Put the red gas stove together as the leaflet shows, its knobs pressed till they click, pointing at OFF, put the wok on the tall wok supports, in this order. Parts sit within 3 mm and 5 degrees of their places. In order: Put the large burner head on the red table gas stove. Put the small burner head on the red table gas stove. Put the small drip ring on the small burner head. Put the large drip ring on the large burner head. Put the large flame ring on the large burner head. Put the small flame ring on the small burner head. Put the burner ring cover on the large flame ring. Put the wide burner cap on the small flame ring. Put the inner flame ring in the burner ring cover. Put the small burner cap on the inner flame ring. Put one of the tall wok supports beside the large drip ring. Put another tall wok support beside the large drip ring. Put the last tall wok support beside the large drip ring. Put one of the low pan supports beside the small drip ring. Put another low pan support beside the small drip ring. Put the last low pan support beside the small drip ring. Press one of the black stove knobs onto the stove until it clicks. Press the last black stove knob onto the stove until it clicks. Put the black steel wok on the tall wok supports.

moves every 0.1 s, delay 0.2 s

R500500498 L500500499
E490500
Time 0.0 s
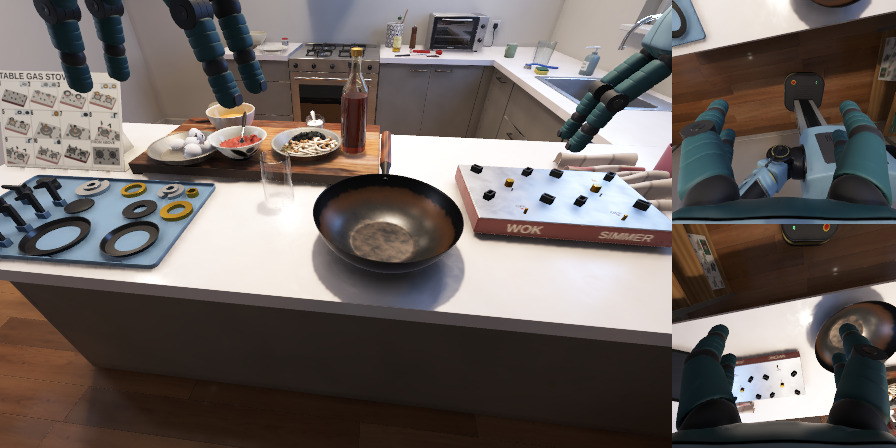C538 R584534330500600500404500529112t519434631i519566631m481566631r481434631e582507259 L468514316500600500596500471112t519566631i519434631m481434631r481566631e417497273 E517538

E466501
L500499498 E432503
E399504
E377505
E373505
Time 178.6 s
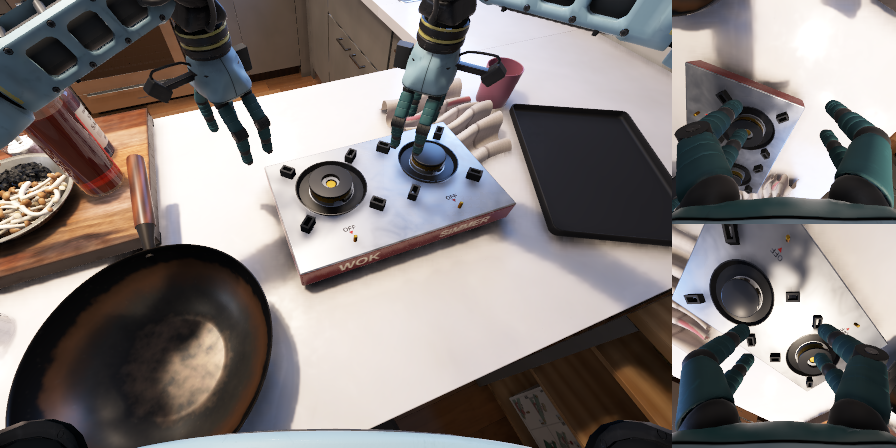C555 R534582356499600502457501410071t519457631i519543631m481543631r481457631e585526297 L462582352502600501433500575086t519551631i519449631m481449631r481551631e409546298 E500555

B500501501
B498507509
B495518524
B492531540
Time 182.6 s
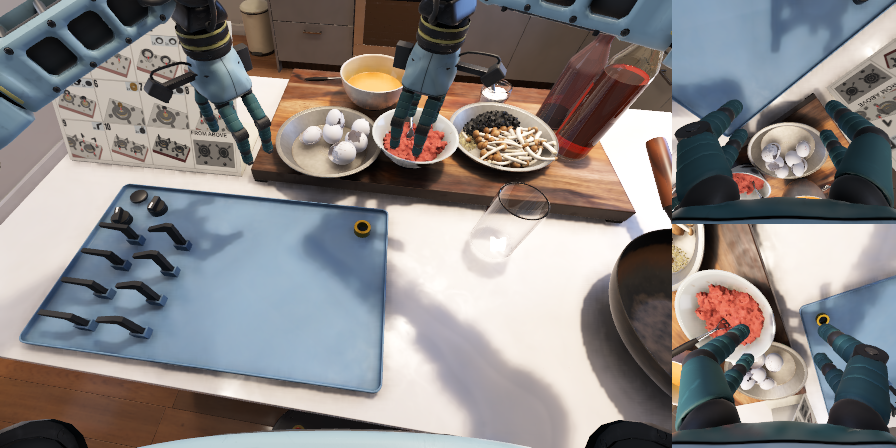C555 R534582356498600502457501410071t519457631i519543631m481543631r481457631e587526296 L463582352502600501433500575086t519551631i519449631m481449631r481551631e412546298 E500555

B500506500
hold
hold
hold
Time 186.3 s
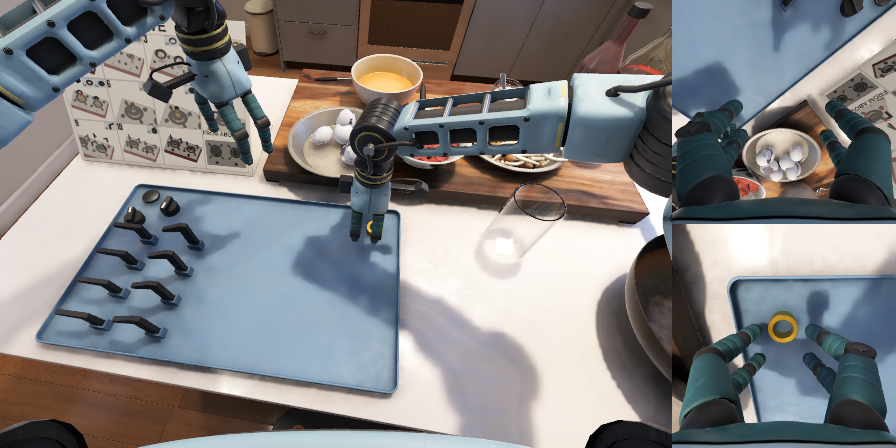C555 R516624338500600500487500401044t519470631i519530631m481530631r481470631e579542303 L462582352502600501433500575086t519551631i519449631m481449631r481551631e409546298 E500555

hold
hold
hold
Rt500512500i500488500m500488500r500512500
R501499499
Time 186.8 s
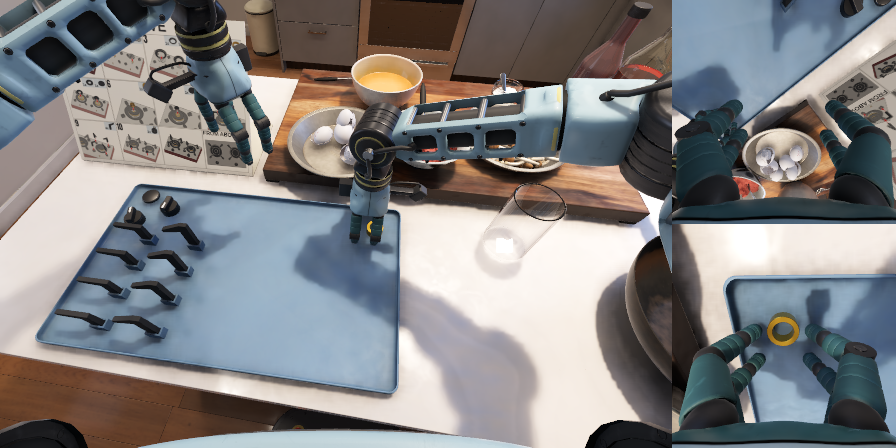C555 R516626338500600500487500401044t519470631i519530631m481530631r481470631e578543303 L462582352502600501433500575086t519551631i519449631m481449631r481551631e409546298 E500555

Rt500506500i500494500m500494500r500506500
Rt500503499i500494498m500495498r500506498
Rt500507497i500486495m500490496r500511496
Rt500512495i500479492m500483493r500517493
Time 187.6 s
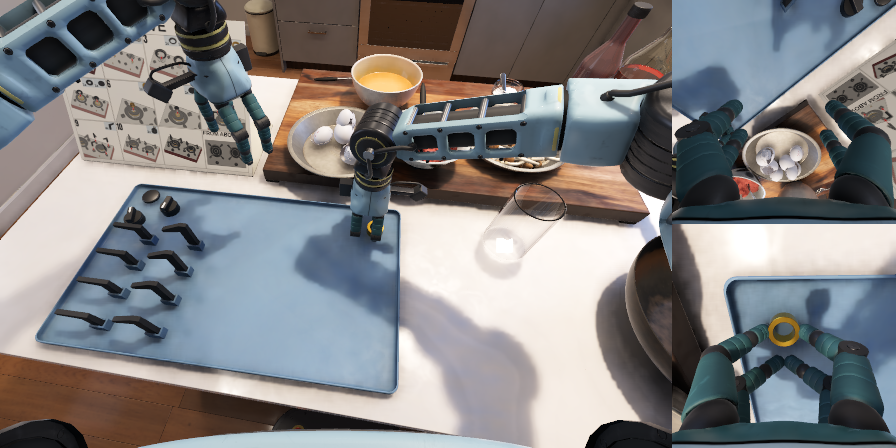C555 R516626338500600500487500401027t519479630i519521631m481507626r481494626e579543303 L462582352502600501433500575086t519551631i519449631m481449631r481551631e409546298 E500555

hold
R500490499500499500500e497493500 L492502501499500501500t500493500i500506500m500506500r500493500
R500478499 L481505503499499501500t500487500i500512500m500513500r500487500
R500463499500497500500 L467509507498498502500t500487500i500512500
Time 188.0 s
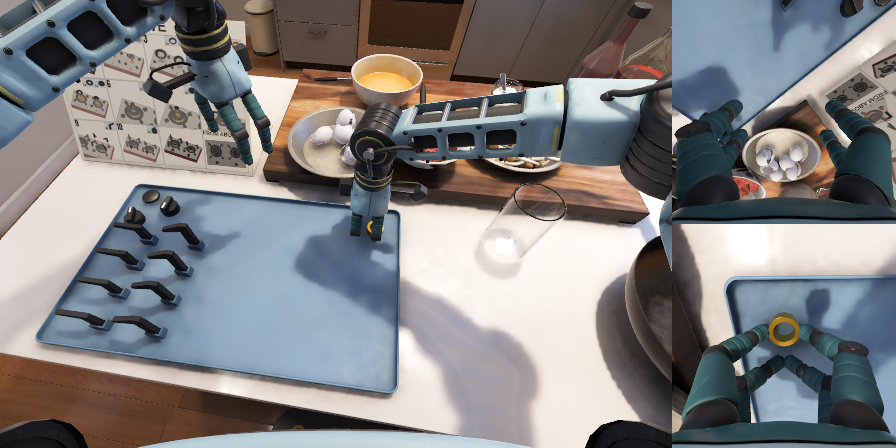C555 R516625338500600500487500401026t519479631i519522631m481506626r481494626e578542303 L462582352502600501433500575083t519549631i519450631m481450631r481550631e409546298 E500555

R499451499500496499500 L456512509499497501500t500487500i500512500m500512500r500488500
R498442500500495499500 L447515511499497501500t500488500i500512500m500512500r500488500
R496436502500494500500 L441517512500496501500t500495500i500512500m500511500r500489500
R493433505500494500500 L438519513500493501500t500495500i500505500m500505500r500495500
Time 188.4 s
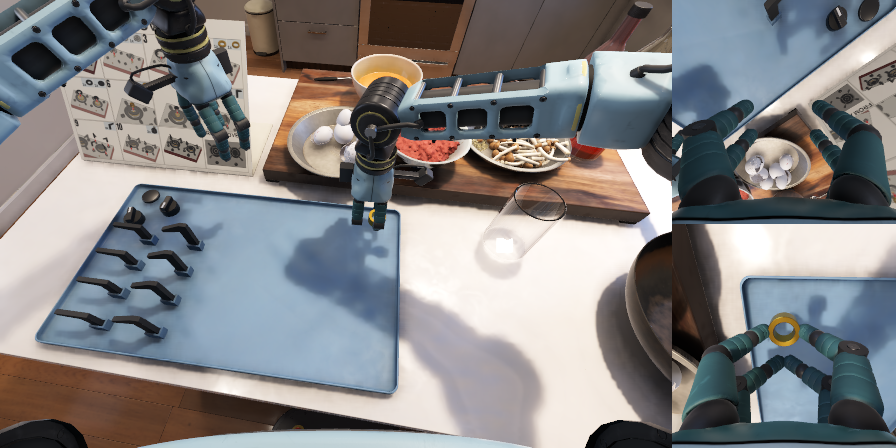C555 R516614338500600500490500401026t519479631i519522631m481506626r481494626e579537302 L452584354501600500432501573056t519535631i519462631m481462631r481537631e406547296 E500555

R490433508500494500500 L437520513500489501500i500505500m500505500r500496500
R486439511500495500500 L438522513500481500500t500492499i500510498m500510498r500490498
R482449514500496500500 L438523514501474501500t500499500i500501500m500501500r500499500
R480464515500497501500 L439524514501468501500i500500501m500500501r500500501
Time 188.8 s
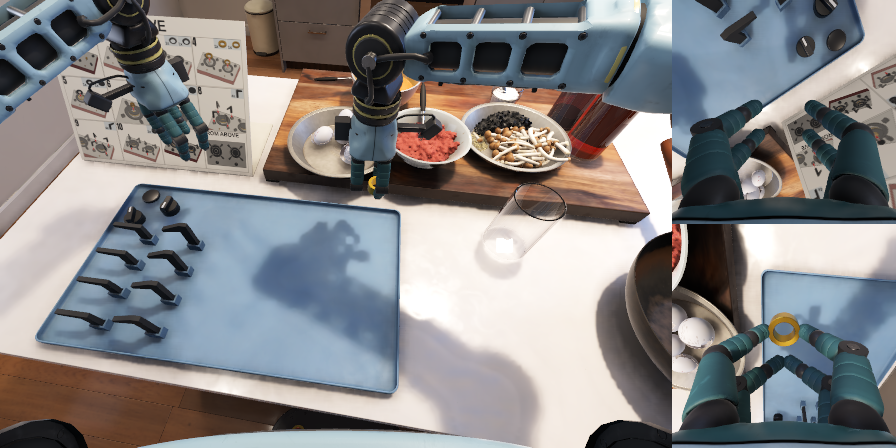C555 R513591340500600501497501400026t519479631i519522631m481506626r481494626e578528300 L430592360501600499424501565039t519527631i519472631m481472631r481528631e399550291 E500555

R481478514501498502500 L441527513501466501500i500497501m500497501r500503501
R487490510 L447528511501467501500
L455529509501470501500
L468527506501477501500
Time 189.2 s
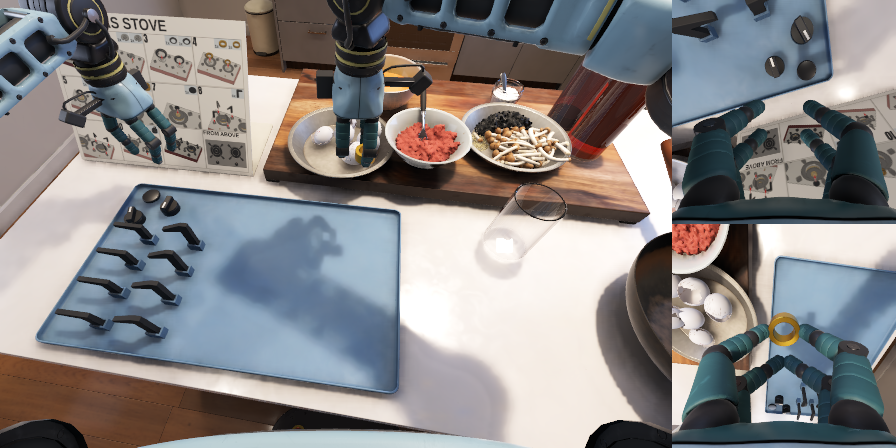C555 R508582345499600500499500400026t519479631i519522631m481506626r481494626e572526300 L413599364501600499408501539039t519528631i519472631m481472631r481528631e397552289 E500555

L480523504501485501500
L491516501501492501500
L497508500
hold
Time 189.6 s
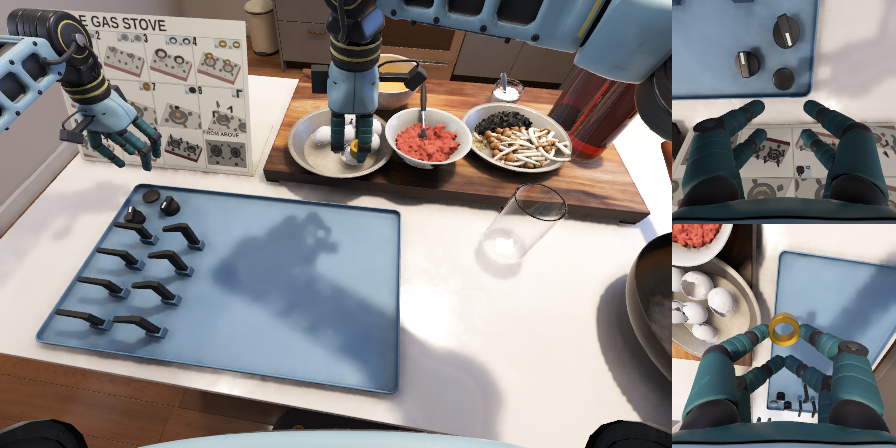C555 R506582346498600501499501400026t519479631i519522631m481506626r481494626e570526301 L403608366501600500401501516039t519528631i519472631m481472631r481528631e397555289 E500555

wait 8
R502499498 L502499498
L503499498
hold
R502499499
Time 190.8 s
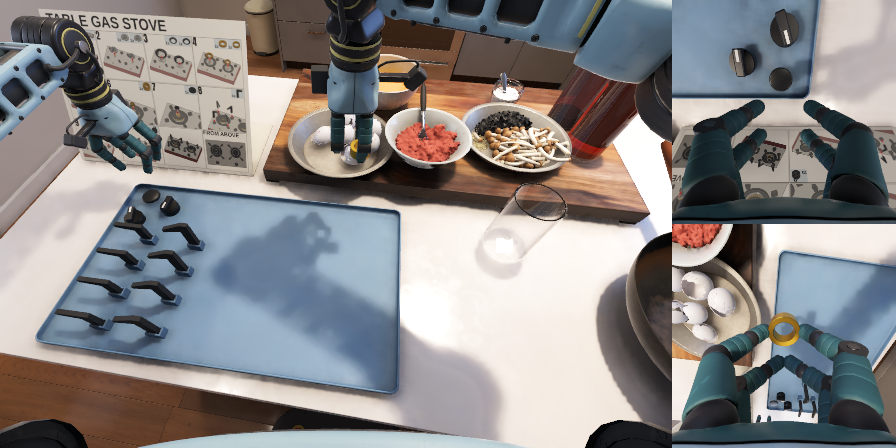C555 R506582346498600501499501400026t519479631i519522631m481506626r481494626e570526301 L402609367500600500401500514039t519528631i519472631m481472631r481528631e397555289 E500555

hold
hold
L501502497
L501506496500499500500
L502512494
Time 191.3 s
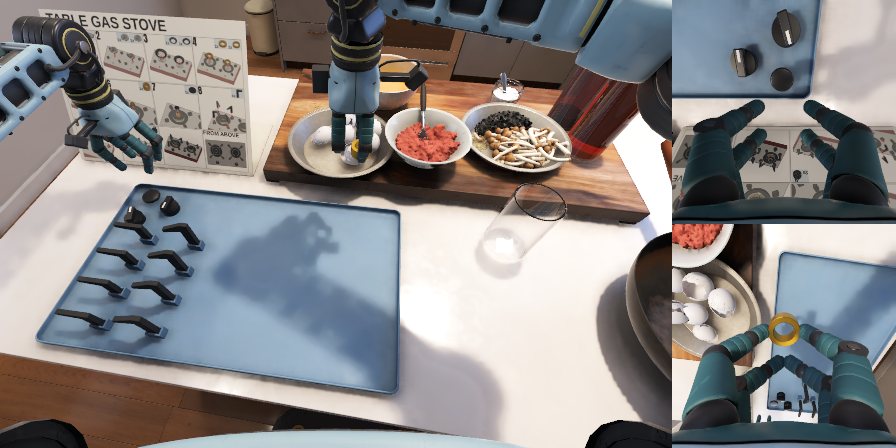C555 R507582346498600501499501400026t519479631i519522631m481506626r481494626e570526300 L402609367500600500401500514039t519528631i519472631m481472631r481528631e397555289 E500555

L502517493
L503523492500498500500
L503528491
L502531493
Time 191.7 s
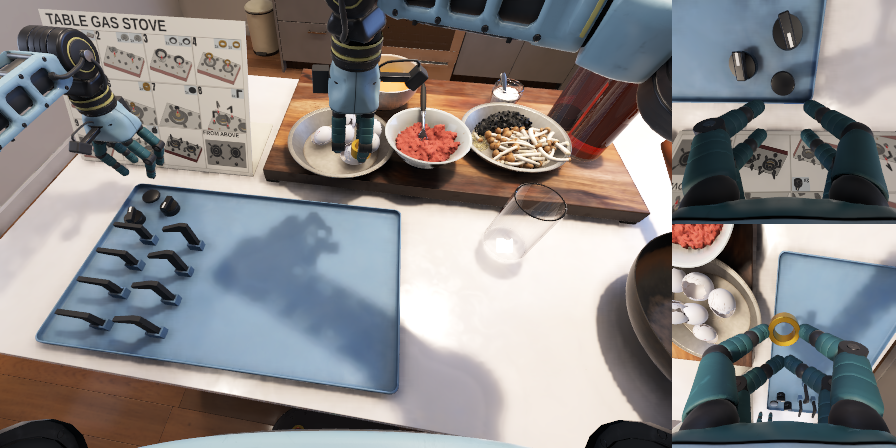C555 R507582346498600501499501400026t519479631i519522631m481506626r481494626e570526301 L403612366500600500401500513039t519528631i519472631m481472631r481528631e396557289 E500555

L502530495
L501525498
L501519498
L501511499
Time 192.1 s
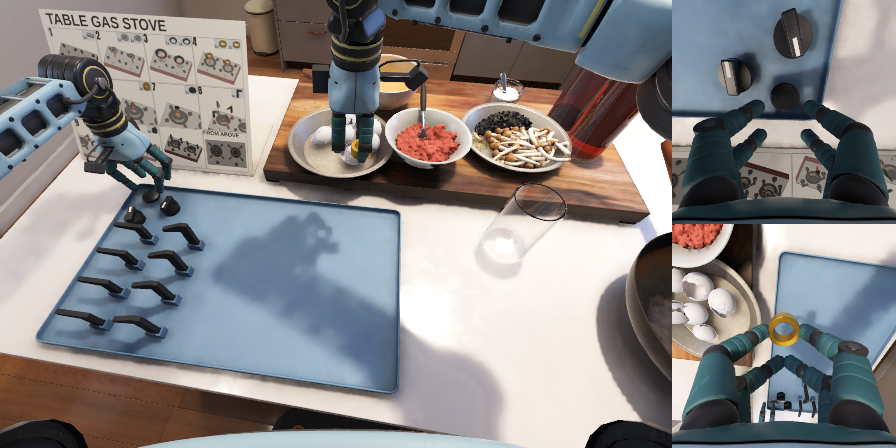C555 R507582346498600501499501400026t519479631i519522631m481506626r481494626e571526301 L403623364500600500401500512039t519528631i519472631m481472631r481528631e396561287 E500555

L501505498500500501500
hold
hold
hold
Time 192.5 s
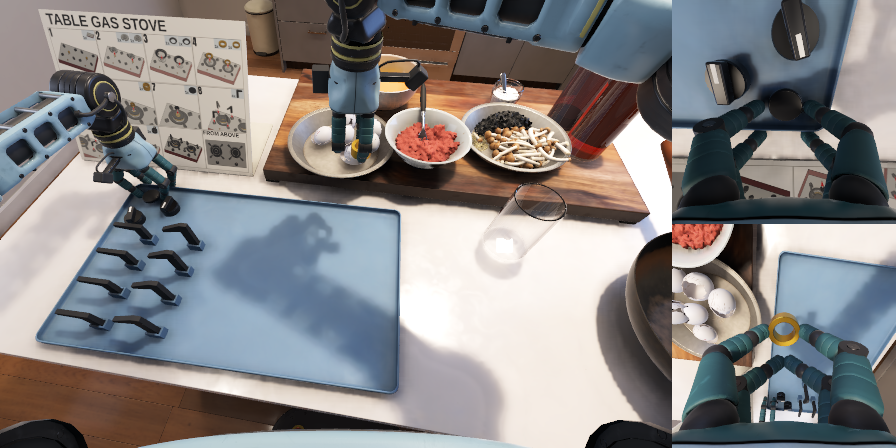C555 R507582346498600501499501400026t519479631i519522631m481506626r481494626e570526301 L403627364500600500401500512039t519528631i519473631m481472631r481528631e396562288 E500555

Lt500490500i500505500m500506500r500494500
hold
Lt500495500
Lt500494500i500505500m500506500r500494500
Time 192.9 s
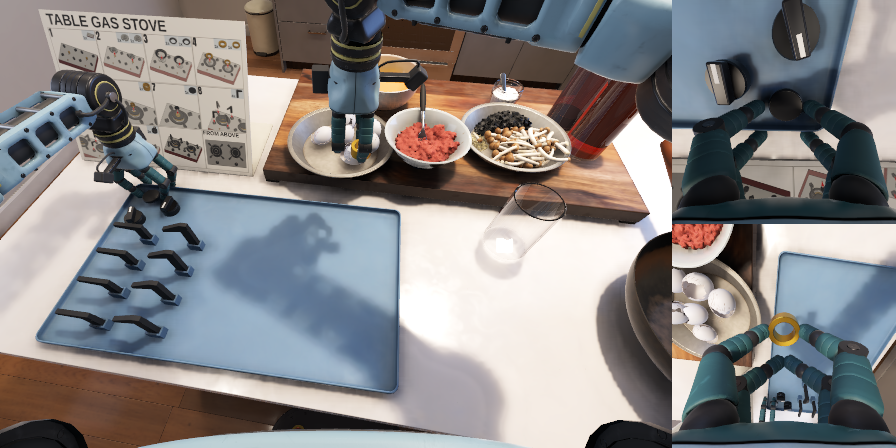C555 R507582346498600501499501400026t519479631i519522631m481506626r481494626e570526301 L403626364500600500401500512037t519526631i519473631m481474631r481526631e396562288 E500555

Lt500497499i500504499m500504499r500496499
Lt500492498i500510497m500509497r500491497
Lt500488496i500517495m500513495r500488495
Lt500487496i500518495m500513495r500488496
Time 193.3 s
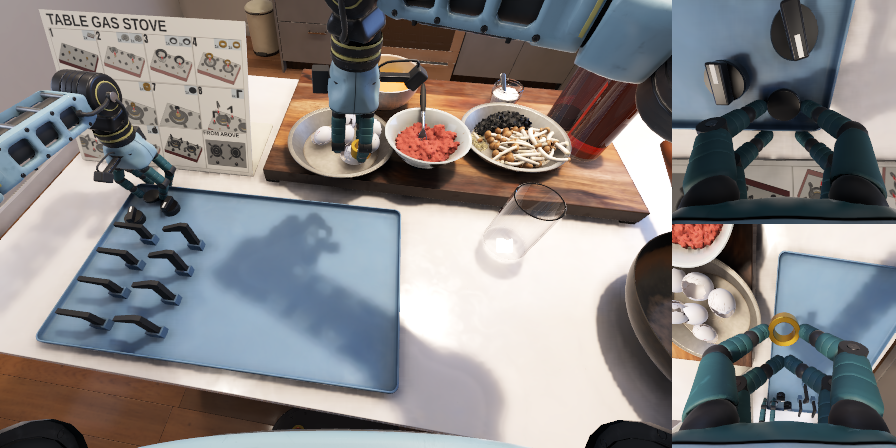C555 R507582346498600501499501400026t519479631i519522631m481506626r481494626e570526301 L403626364499600500401499512034t519525632i519475631m481480631r481521631e396562288 E500555

Li500518495m500510496r500493498
Li500517495m500505498r500493498
hold
hold
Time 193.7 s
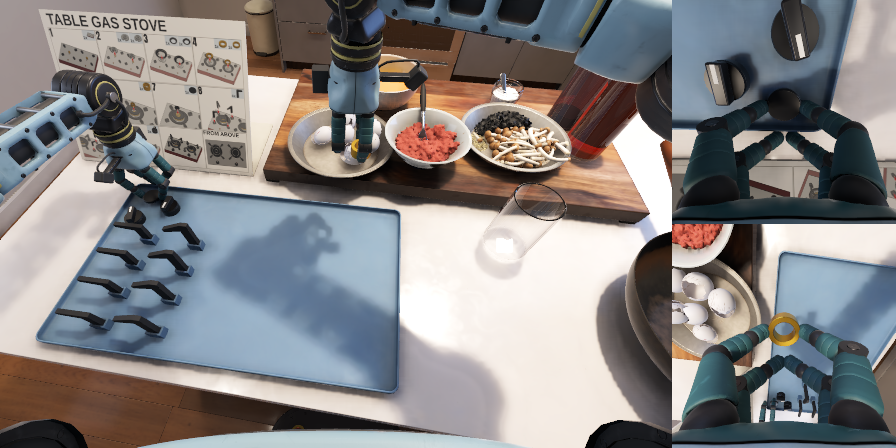C555 R507582346498600501499501400026t519479631i519522631m481506626r481494626e570526301 L403627364500600500401500512030t519523631i519477631m481493626r481509627e397562288 E500555

L501491498500501500500
L501480498500503500500
L501464499500507500500
L502452498500511500500
L503441497500515500500
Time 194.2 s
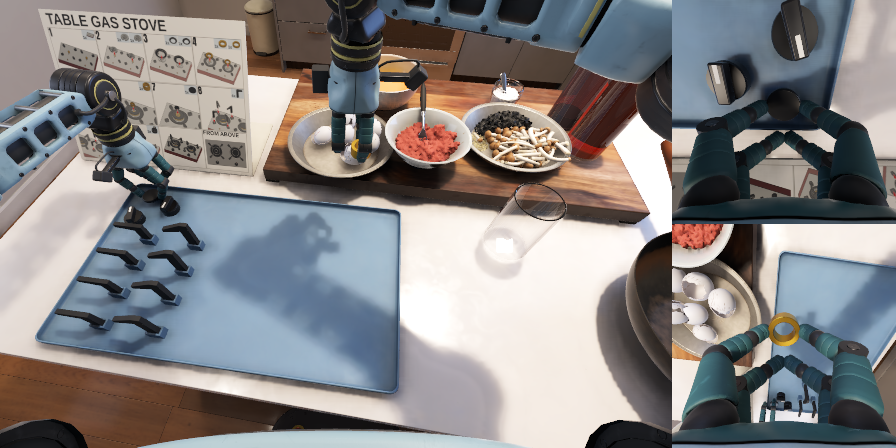C555 R507582346498600501499501400026t519479631i519522631m481506626r481494626e570526300 L403625364500600499401500513030t519523631i519476631m481494626r481507627e396561287 E500555

L504436496500517500500
L505433496500518500500
L507431495500519500500
L509431494502520500500
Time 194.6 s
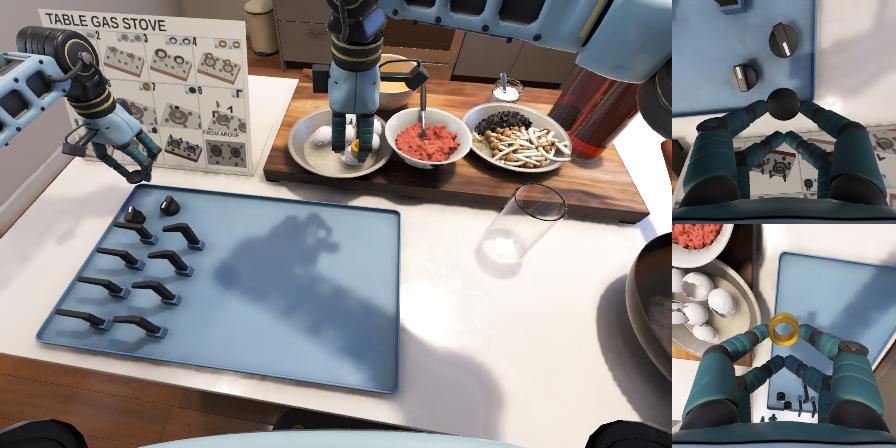C555 R507582346498600501499501400026t519479631i519522631m481506626r481494626e571526301 L403609363500600500404500527030t519523631i519476631m481494626r481507627e394556287 E500555

L511431492505520500500
L514432489513520499500e487477485
L516433486520519499500e480482477
L520435482524519499500e476487469
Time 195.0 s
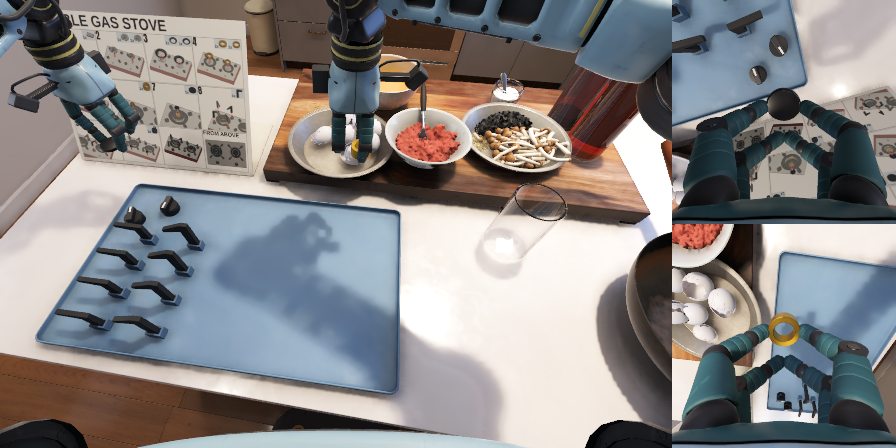C555 R507582346498600501499501400026t519479631i519522631m481506626r481494626e570526300 L406587362500600502411499546030t519523631i519476631m481494626r481507627e394548286 E500555

L524438480525519498500
L531442476522519498500
L538448474518519498500
L545459470511520498500
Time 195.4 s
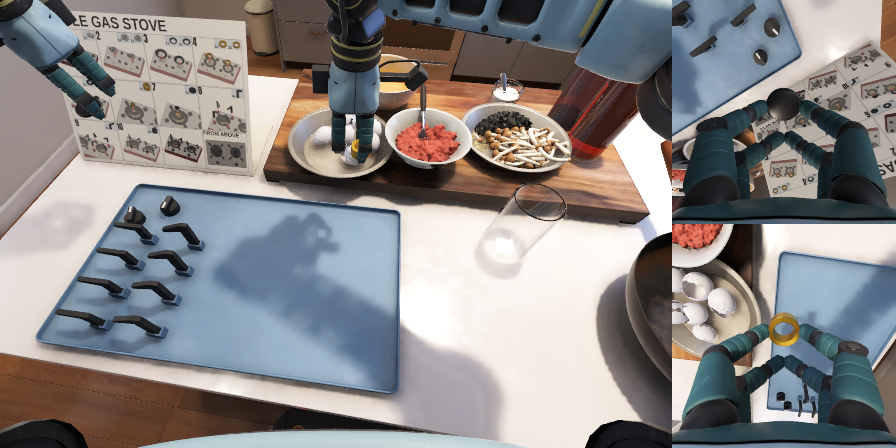C555 R507582346498600501499501400026t519479631i519522631m481506626r481494626e571526301 L412564358504596529425484564030t519522631i519476631m481494626r481507627e385543275 E500555

L550470468505520498500
L549485467501519497500
L547498469499518497500
L541515473496517498500
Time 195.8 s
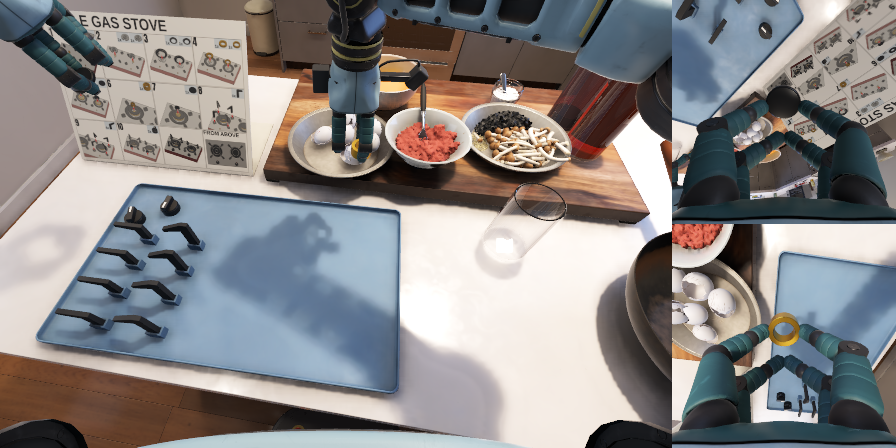C555 R507582346498600501499501400026t519479631i519522631m481506626r481494626e570526301 L424552350512591539437477574029t519522630i519477631m481494626r481507627e384541273 E500555

L535530478493517501500
L528546483488517507500
L522556488483518512500
L515558493481517515500
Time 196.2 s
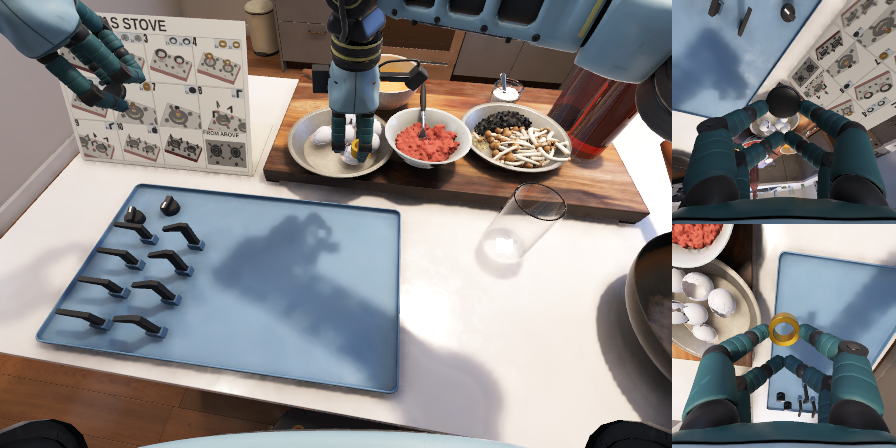C555 R507582346498600501499501400026t519479631i519522631m481506626r481494626e570526301 L437555341520592534452479585029t519522630i519477631m481494626r481507627e383542273 E500555

L511554496481516515500e518508526
L507545497485512513500e517504522
Re498499500 L504534497489508511500e514504517
L502520498493504507500
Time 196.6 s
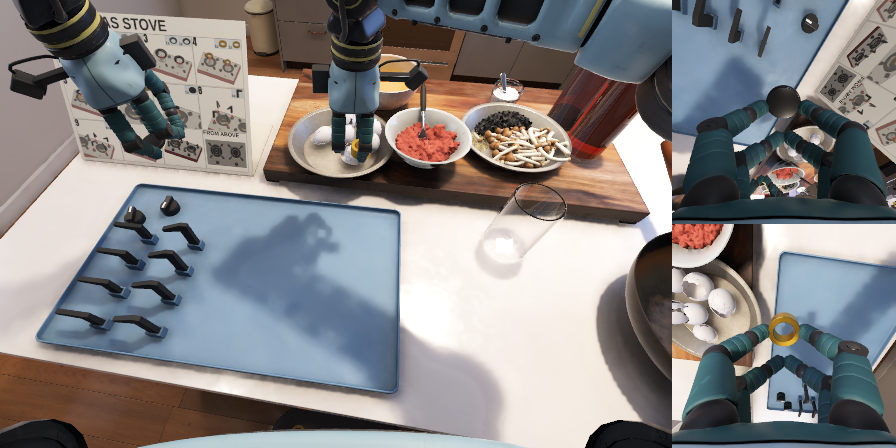C555 R507582346498600501499501400026t519479631i519522631m481506626r481494626e570526301 L442572338511599513471491595029t519522630i519477631m481494626r481507627e388546279 E500555

L501509498
hold
hold
hold
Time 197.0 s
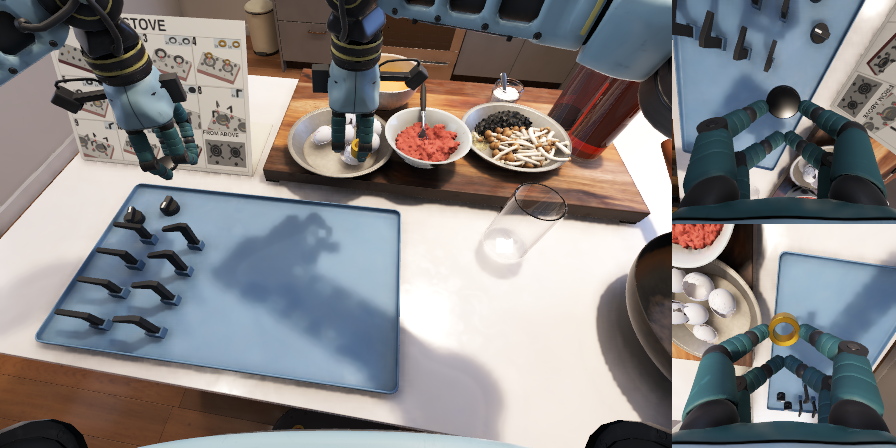C555 R507582346498600501499501400026t519479631i519522631m481506626r481494626e570525300 L443581338502600502479499598029t519522630i519477631m481494626r481507627e391547283 E500555

B500499499
B501493491
B501480476
L505499499 B502466459
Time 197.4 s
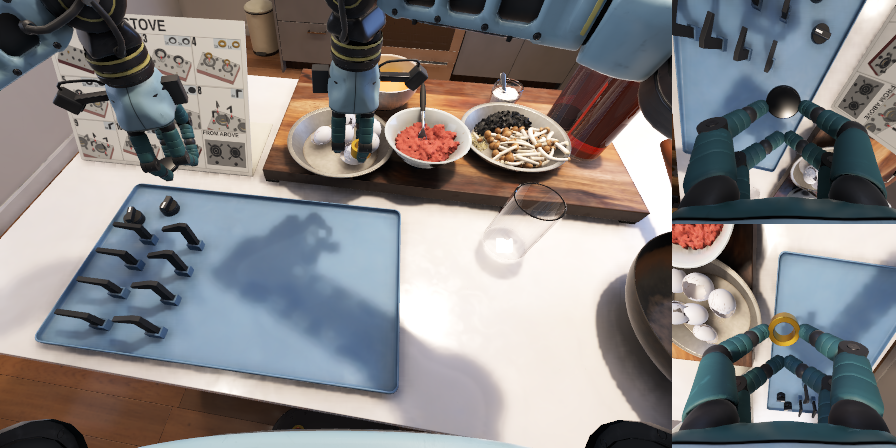C555 R507582346498600501499501400026t519479631i519522631m481506626r481494626e570525301 L443582338502600501479499598029t519522630i519477631m481494626r481507627e391547283 E500555

B502454445
B502446435
B502442430
B502443431
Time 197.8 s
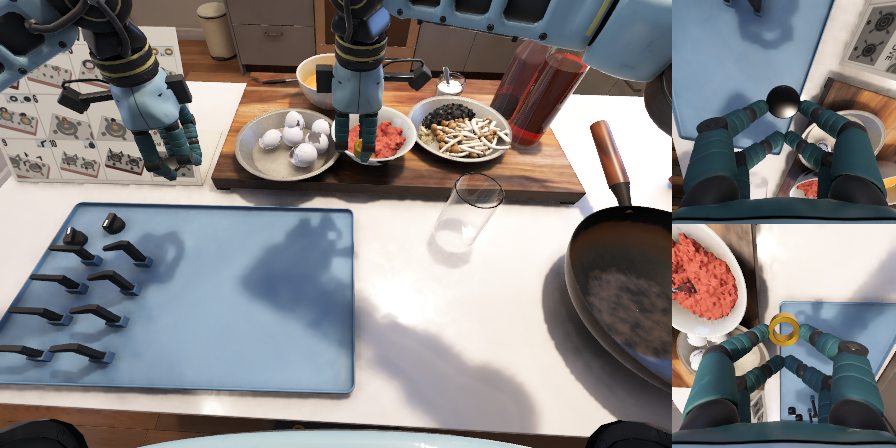C555 R508582346498600501499501400026t519479631i519522631m481506626r481494626e568525301 L445582338502600501479499598029t519522630i519477631m481494626r481507627e389547281 E500555

B502448437
B502457447
B502469462
B501483479
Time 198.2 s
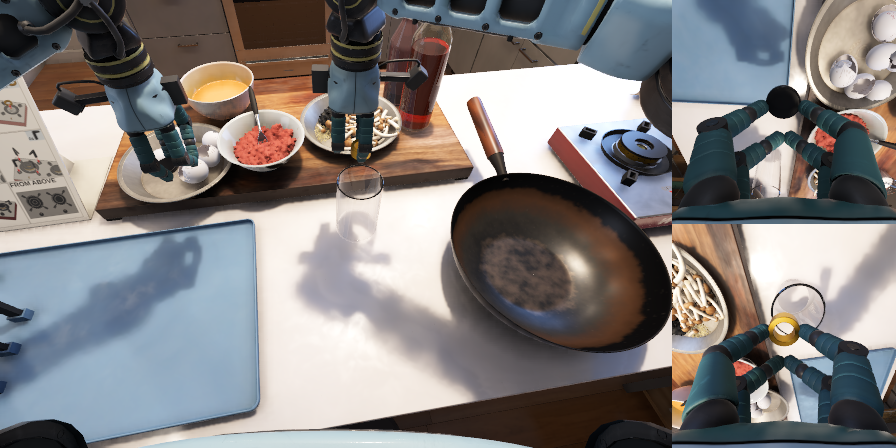C555 R506582346498600501499501400026t519479631i519522631m481506626r481494626e569525300 L443581337501600501479499598029t519522630i519477631m481494626r481507627e389547283 E500555

B501493493
B503493499
B506486499
B509477497
